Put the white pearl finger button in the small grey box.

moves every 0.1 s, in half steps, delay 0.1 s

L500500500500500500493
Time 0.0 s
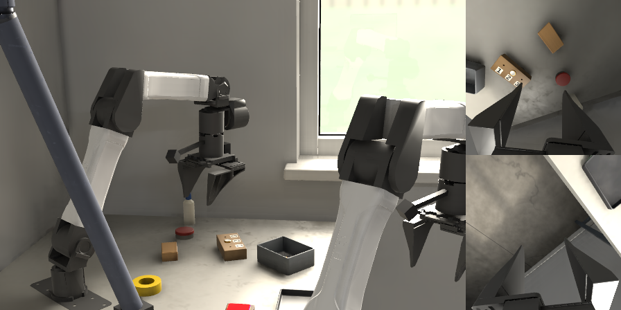C514 R584616497498600501429498570075 L479615599501600499428502569075

L502500496499508502500
L501502492496522505493
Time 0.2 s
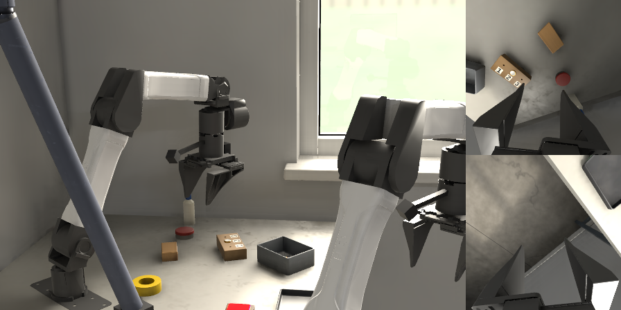C514 R584616497498600501429498570075 L479615599501600499428502569068

L507502488497538507500
L513502484497554507494
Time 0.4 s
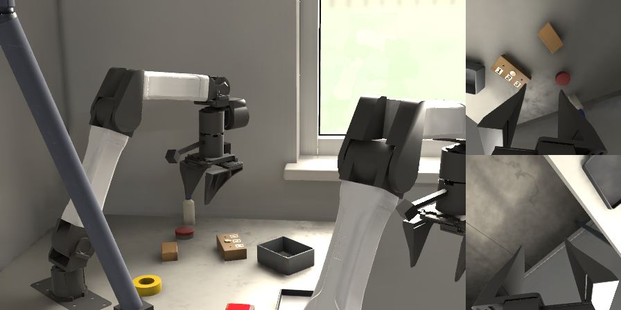C514 R584616497498600501429498570075 L479616599501600499430502571061

L523502482499562508500
L527504483499564508493
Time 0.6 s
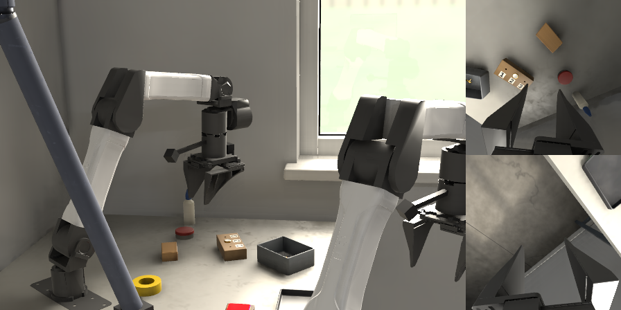C514 R584616497498600501429498570075 L480615597501600498438502579055

L530508486502562505500
L534510491503558503493
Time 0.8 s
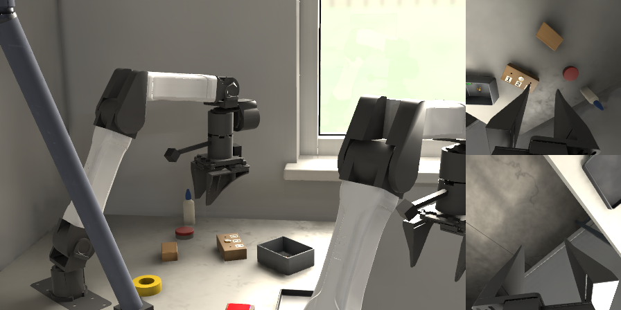C514 R584616497498600501429498570075 L483615595500600498450501587048

L538518492506558502500
L540528493506558502494
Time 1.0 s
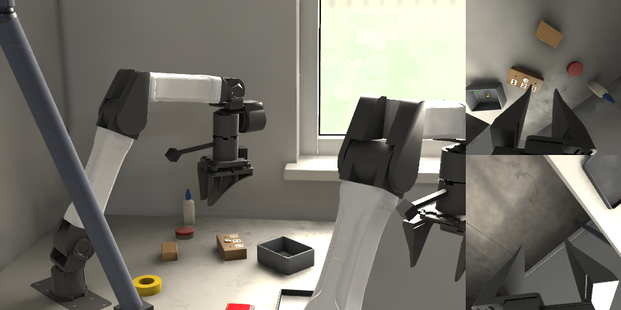C514 R584616497498600501429498570075 L485616594500600499462501592041

L540536493504560502500
L541540496504560502493
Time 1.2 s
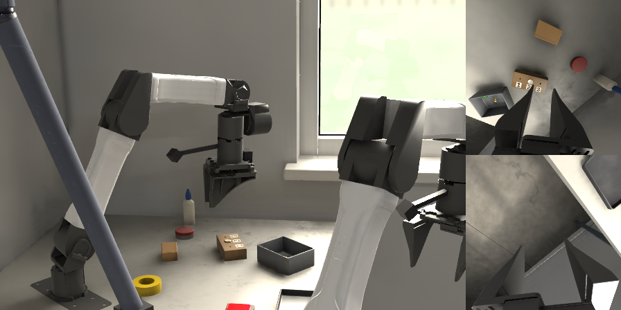C514 R584616497498600501429498570075 L487616592500600499474501596035

L538546497504560502500
L536550496504560502500
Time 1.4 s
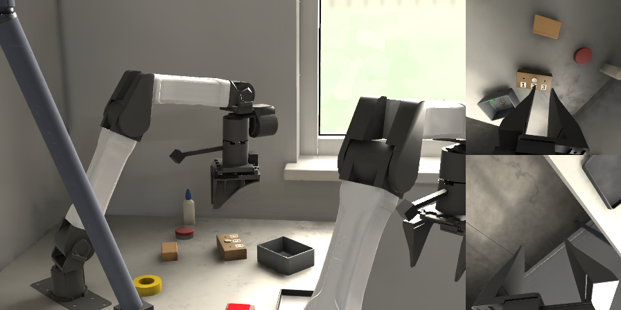C514 R584616497498600501429498570075 L490617591501600500486500599028

L532546496506558502500
L529538497507558499500
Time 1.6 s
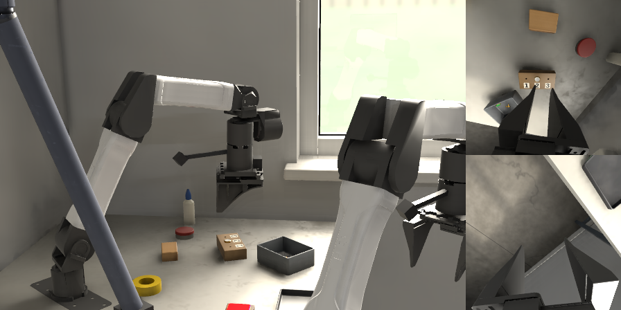C514 R584616497498600501429498570075 L492619590501600500499500600028

L525528498509552495500
L518522499509542495500
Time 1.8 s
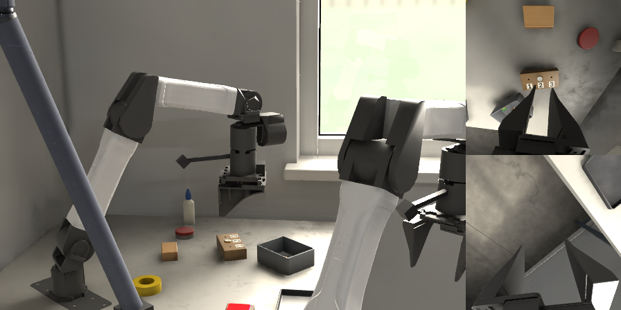C514 R584616497498600501429498570075 L494621589501600500508499600028

L512518498508530497500
L507514499507520499500
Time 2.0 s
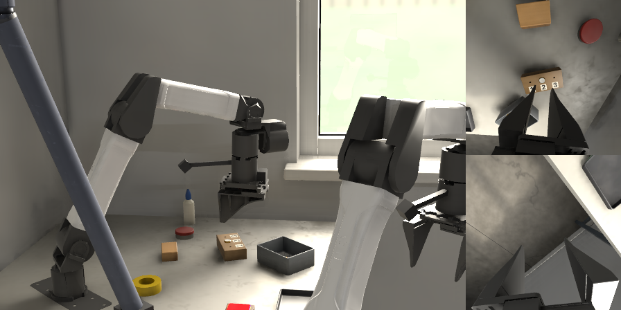C514 R584616497498600501429498570075 L494624588500600500521500598028

L504510500505512498500
hold
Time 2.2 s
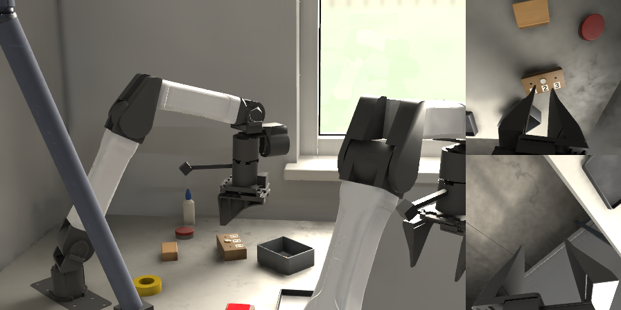C514 R584616497498600501429498570075 L495626587500600500525500597028

L504500502505504498500
hold
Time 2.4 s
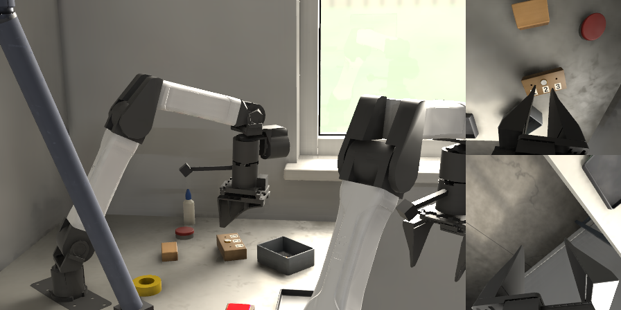C514 R584616497498600501429498570075 L494626587500600500525500597028

L506496502
L512514503500504494500
L522542505494502489500
L526564506490502487500
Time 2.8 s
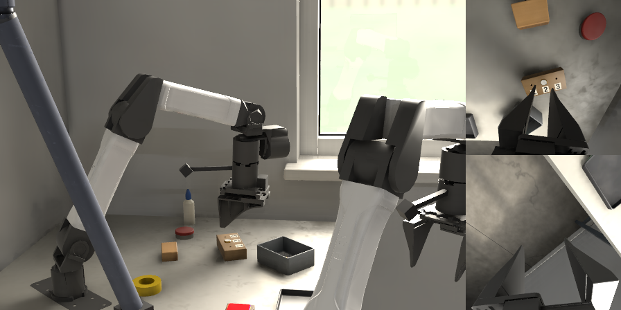C514 R584616497498600501429498570075 L495627587500600500525500597028

L525576508487502484500
L518576508489502489500
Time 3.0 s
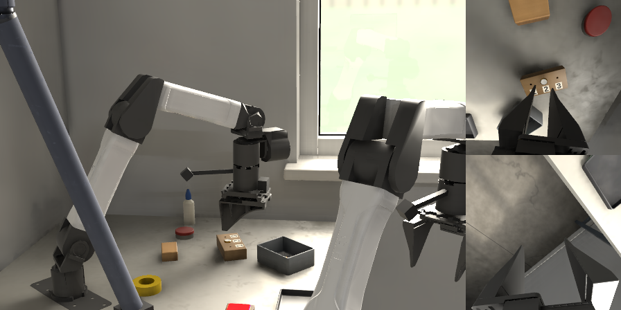C514 R584616497498600501429498570075 L496629587503600499525500597028

L506572507492500494500
L499558502494500500500
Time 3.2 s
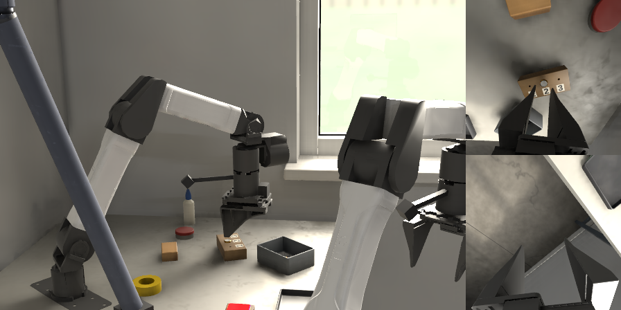C514 R584616497498600501429498570075 L496634588505600497525502597028

L497544497495500502500
L497534497
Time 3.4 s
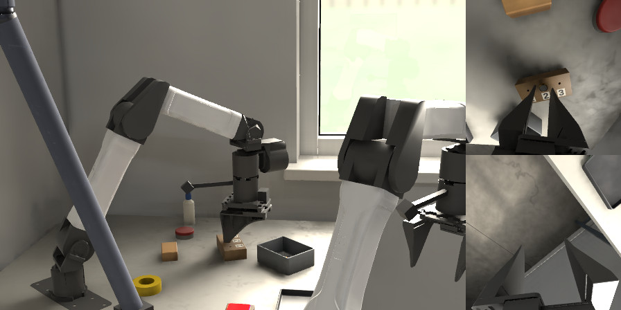C514 R584616497498600501429498570075 L496636588505600496525503597028

L497530497495500502500
L497528497
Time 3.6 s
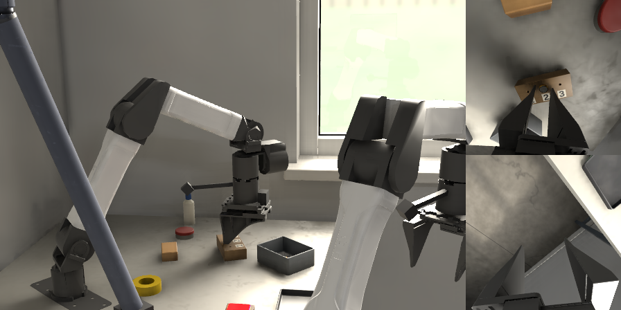C514 R584616497498600501429498570075 L496637588505600496525503597028

hold
L497526497495500502484
hold
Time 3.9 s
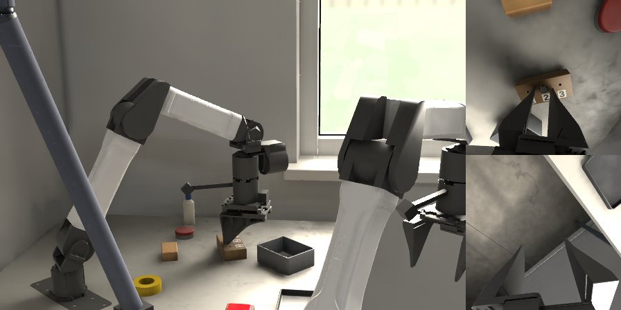C514 R584616497498600501429498570075 L496637588505600496525503597028

hold
hold
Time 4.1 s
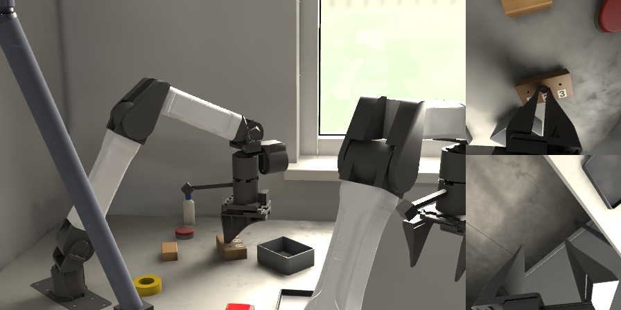C514 R584616497498600501429498570075 L496637588505600496525503597015

hold
L497526497495500502496
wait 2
L501490498496500498500
L503456497500502496500
L508436492502512494500
L514420487505524493500
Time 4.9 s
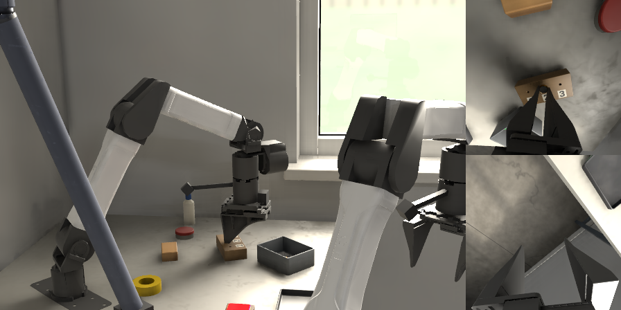C514 R584616497498600501429498570075 L496637588505600496525503597015

L530412485511538489500
L548412479515548485500
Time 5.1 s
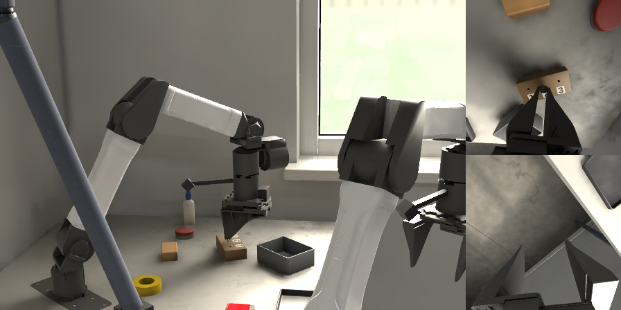C514 R584616497498600501429498570075 L497633587505600496528502596015

L575420477521552476500
L595434481525552472500
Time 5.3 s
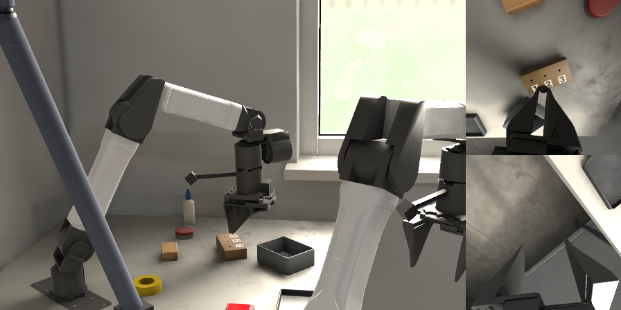C514 R584616497498600501429498570075 L499630586507600497535500594015

L598462483522550474500
L600488484520550478500
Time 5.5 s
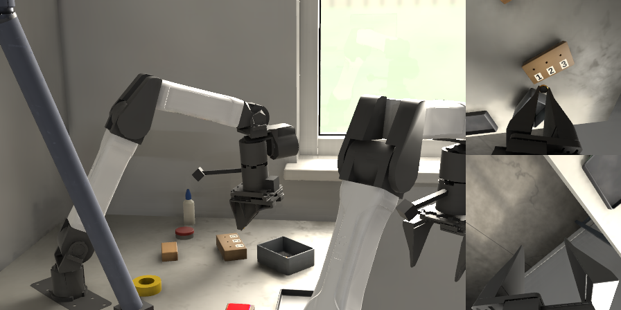C514 R584616497498600501429498570075 L506626582512599499549495587015

L602496485520550478500
L599506481519548480500
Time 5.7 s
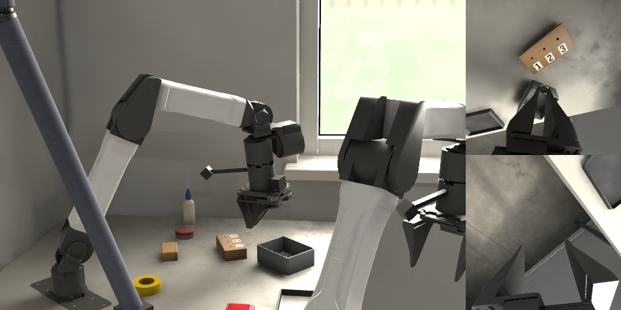C514 R584616497498600501429498570075 L511625580516599501557490581015

L579524477514542487500
L560538476511534494500
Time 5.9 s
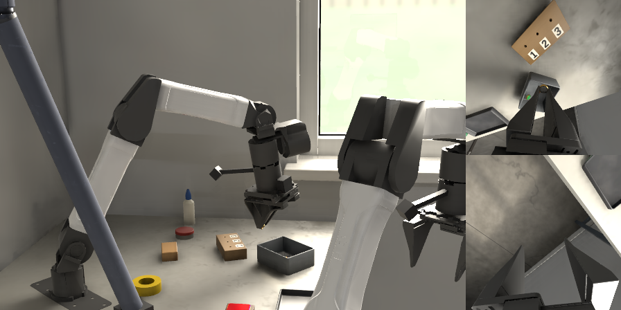C514 R584616497498600501429498570075 L517625578521598502565485574015

L549532482509524495500
L542524487506514496500
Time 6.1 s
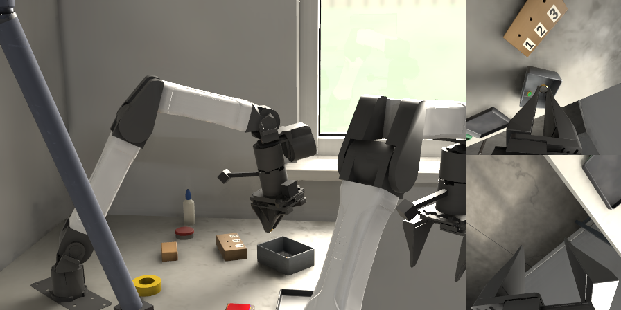C514 R584616497498600501429498570075 L520626575523597502570482569015

L533518494
hold
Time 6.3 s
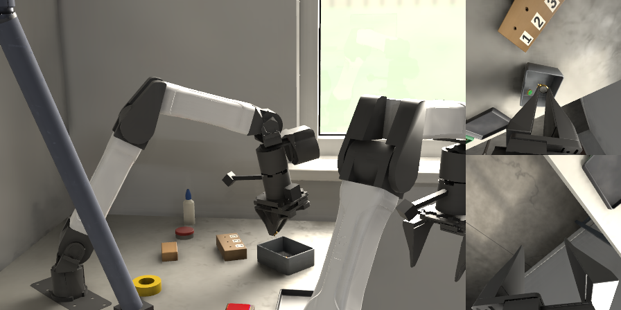C514 R584616497498600501429498570075 L522627574523597502572482566015

L524508504506504496500
hold
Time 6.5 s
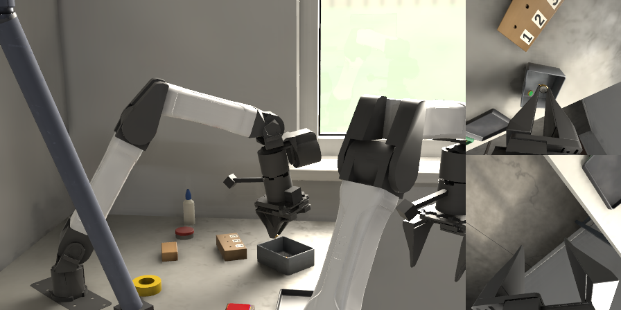C514 R584616497498600501429498570075 L522628574522597501573482566015

hold
L525528508
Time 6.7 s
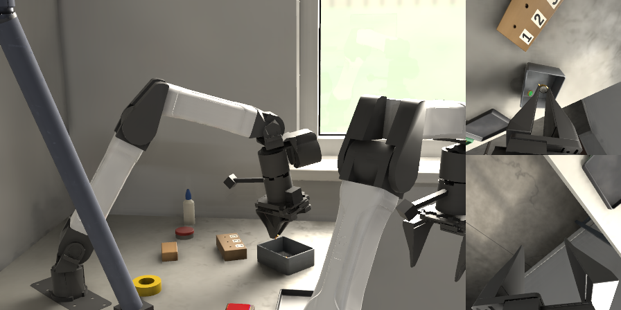C514 R584616497498600501429498570075 L523628574523597502573482566015

L523554512507502494500
L521576513507502494500
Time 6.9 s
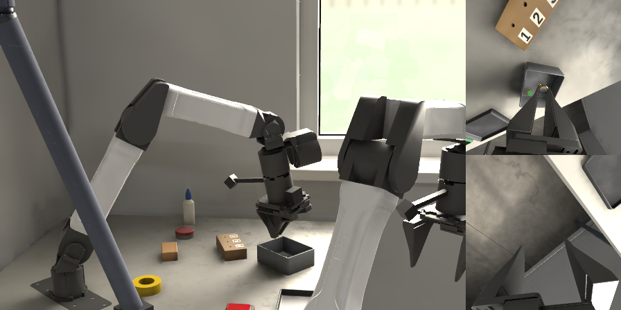C514 R584616497498600501429498570075 L523628574524597502573481566015

L510594513
L498592510504500502500
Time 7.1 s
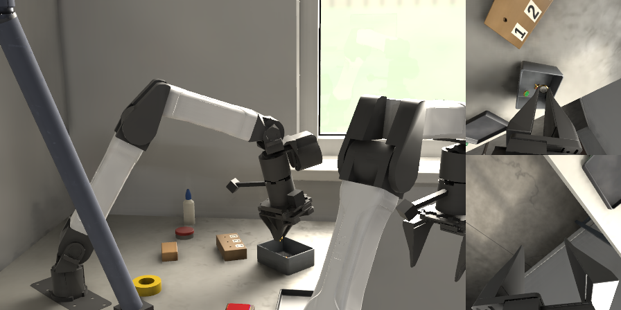C514 R584616497498600501429498570075 L525632574526597503572479566015

L496576509503500503500
L494556508503500503500
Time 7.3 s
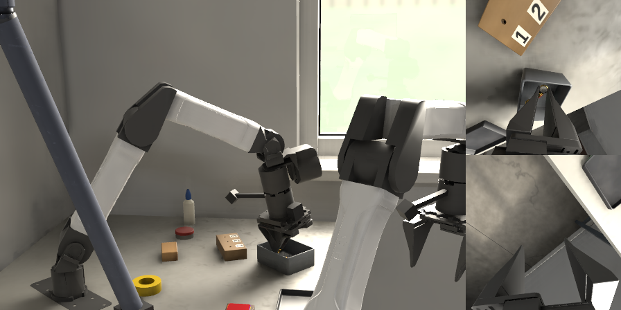C514 R584616497498600501429498570075 L523638574524597502572480566015

L495540507502502505500
L495534507
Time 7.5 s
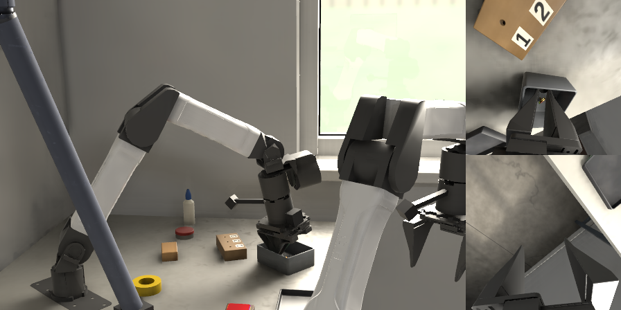C514 R584616497498600501429498570075 L523640574524597502572480566015

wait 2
L495532507502502505510
L495532507502502505506
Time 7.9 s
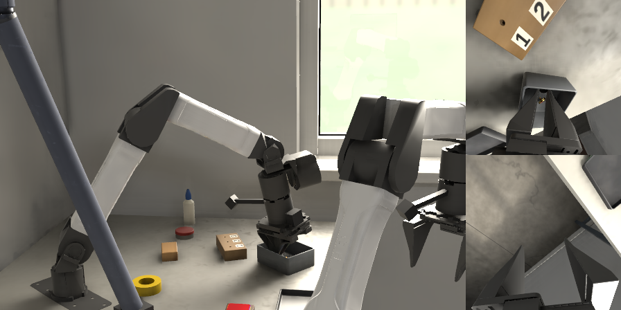C514 R584616497498600501429498570075 L523640574524597502572480566015

hold
hold
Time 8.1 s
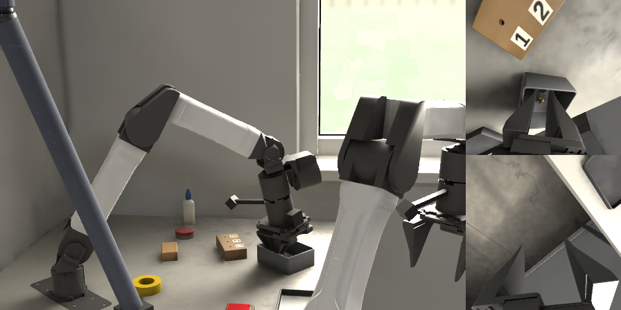C514 R584616497498600501429498570075 L523640574524597502573480566021

L495504507504500502500
L495458507503500497500
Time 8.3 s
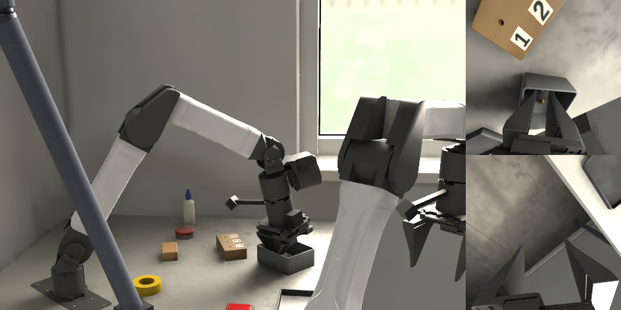C514 R584616497498600501429498570075 L523641574524597502573481566021

L488422503504500500500
L470396498501500507500
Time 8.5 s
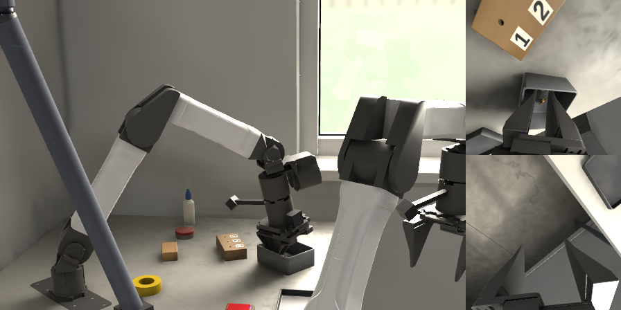C514 R584616497498600501429498570075 L523640574524597502573481566021

L466370499501500509500
L474354500
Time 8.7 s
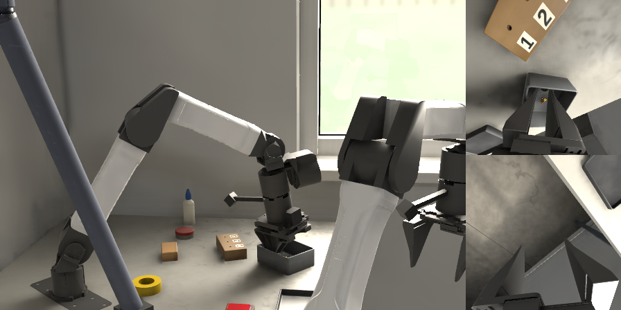C514 R584616497498600501429498570075 L521637574521598502573483566021

L480368502504500502500
L486398503504500502500
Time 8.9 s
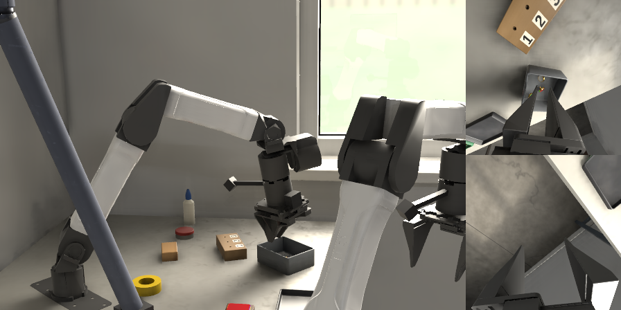C514 R584616497498600501429498570075 L522627574522598502573483566021

L490432504504500502540
L498454506503500499540
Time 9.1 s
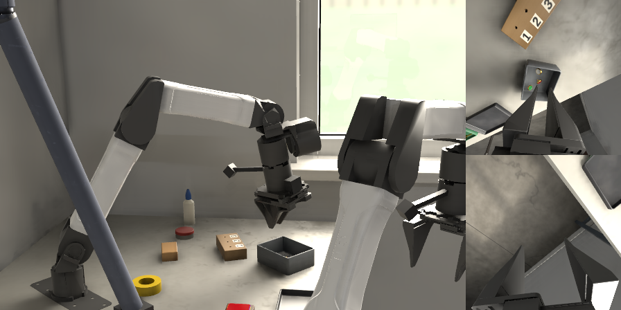C514 R584616497498600501429498570075 L522621574522597502573482566021

L501470507503500499540
L501478507503500499532
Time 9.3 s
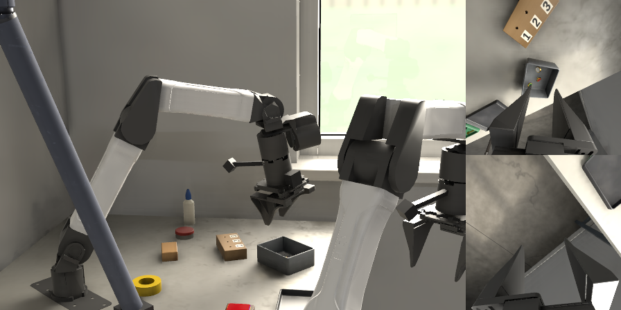C514 R584616497498600501429498570075 L522619574523597502573482566053

hold
hold
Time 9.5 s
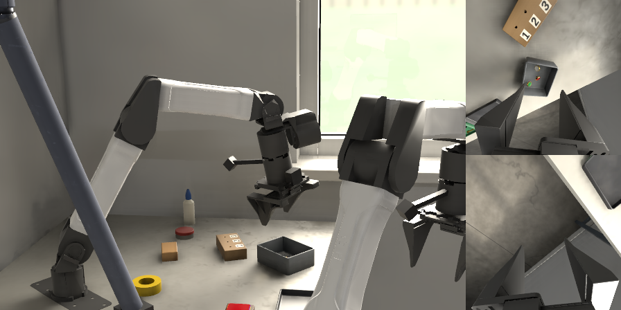C514 R584616497498600501429498570075 L522618575523597502573481566065

hold
hold
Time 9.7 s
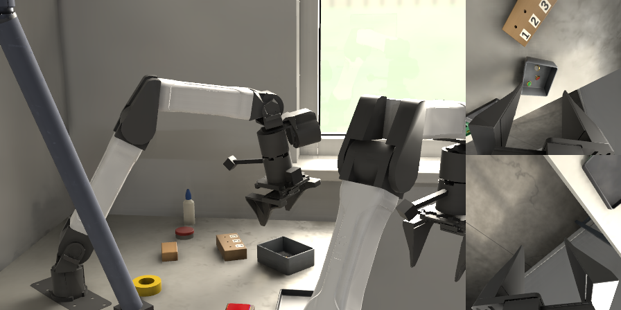C514 R584616497498600501429498570075 L522618575523597502573481566075

hold
hold
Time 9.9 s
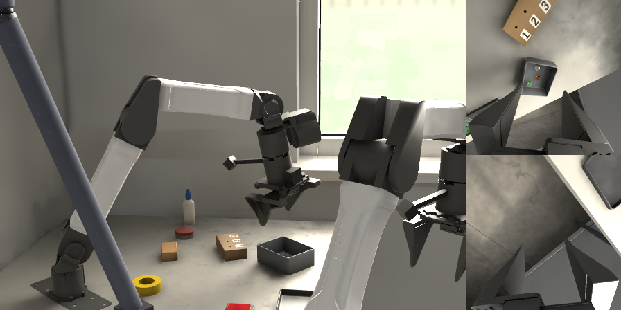C514 R584616497498600501429498570075 L522618575523597502573481566075

hold
hold
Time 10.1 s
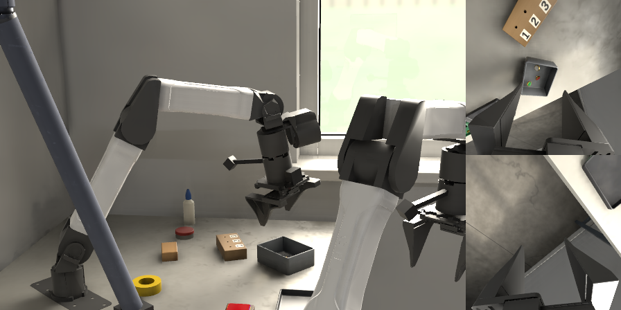C514 R584616497498600501429498570075 L522618575523597502573481566075

hold
hold
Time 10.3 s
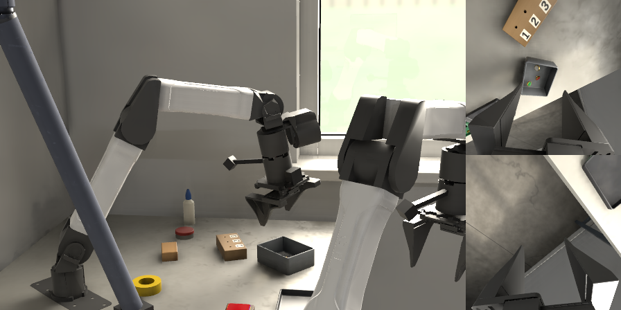C514 R584616497498600501429498570075 L522618575523597502573481566075

done
